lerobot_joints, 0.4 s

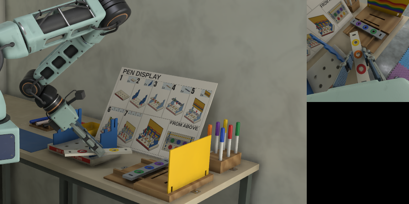R joints -2 69 53 130 58 -85 153, 430 217 59, 66 -17 -73, -26 -97 -1, 35. Torso joints 417. Base. Camera -196 -1159 567, 50 84 -23, 86 -50 5
{"j1.pos": -1.8, "j2.pos": 69.1, "j3.pos": 52.5, "j4.pos": 129.5, "j5.pos": 58.0, "j6.pos": -84.9, "j7.pos": 152.7, "grip.pos": 25, "t1.pos": 416.6, "forward.pos": 0.0, "left.pos": 0.0, "turn_left.pos": 0.0}

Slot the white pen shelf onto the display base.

{"j1.pos": -10.4, "j2.pos": 73.6, "j3.pos": 58.9, "j4.pos": 120.3, "j5.pos": 74.5, "j6.pos": -95.8, "j7.pos": 162.4, "grip.pos": 0, "t1.pos": 416.6, "forward.pos": -0.1, "left.pos": 0.1, "turn_left.pos": 0.0}
